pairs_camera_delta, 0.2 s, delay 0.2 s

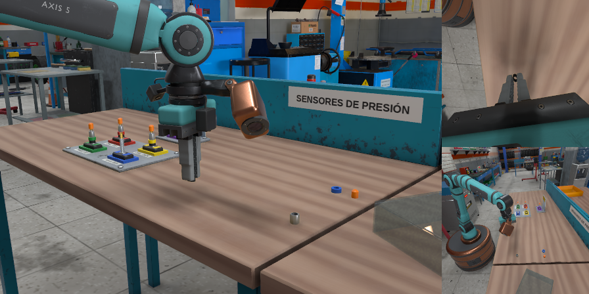R -52 43 788, 3 97 25, 48 -23 85, 9. Camera 296, -2 -97 -25

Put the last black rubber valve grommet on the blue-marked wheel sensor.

position x=-63 y=-42 z=+91 rotation rx=+0.3 ry=-6.7 rz=-1.3
